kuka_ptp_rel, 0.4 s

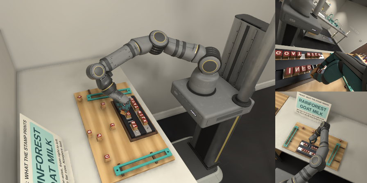R joints 35 72 65 61 -29 98 -111, 491 12 92, -8 -6 -100, -65 76 1, 6, tips 13 26 104, 13 51 105, 6 38 53. Torso joints 580. Base. Camera 732 646 754, -34 -70 -63, -92 40 5

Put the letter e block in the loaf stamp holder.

PTP_REL {A1 -5.33, A2 -2.54, A3 1.65, A4 8.95, A5 -12.11, A6 4.32, A7 -17.65}
GRIP(0.0)
